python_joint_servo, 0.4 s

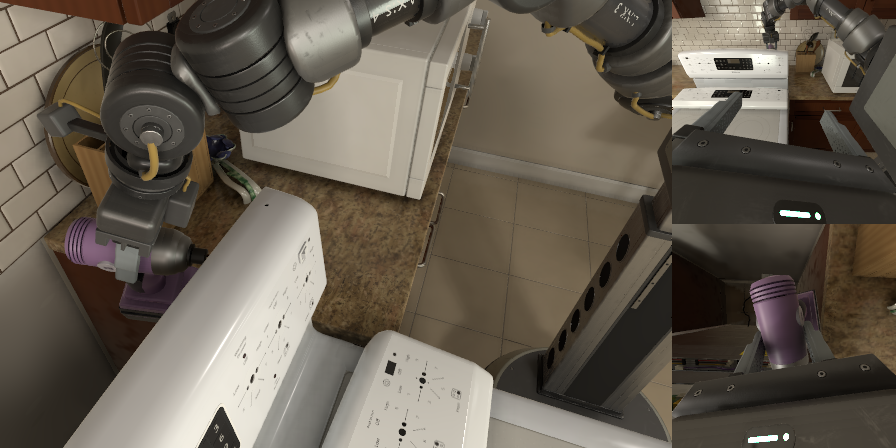R joints -47 144 -29 57 -21 49 12, 498 -793 238, 1 -35 -94, -96 -25 9, 51. L joints 63 43 -26 139 -53 13 -89, 381 66 362, 3 -98 -18, -97 1 -23, 110. Torso joints 778. Camera 771 -491 621, -69 -21 -69, -32 95 3
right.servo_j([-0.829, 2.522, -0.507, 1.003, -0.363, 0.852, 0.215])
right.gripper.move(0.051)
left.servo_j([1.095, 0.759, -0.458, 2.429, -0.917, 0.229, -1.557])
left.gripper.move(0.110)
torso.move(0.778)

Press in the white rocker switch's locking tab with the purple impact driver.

right.servo_j([-0.767, 2.549, -0.536, 1.091, -0.386, 0.805, 0.204])
right.gripper.move(0.041)
left.servo_j([1.091, 0.764, -0.454, 2.432, -0.914, 0.232, -1.557])
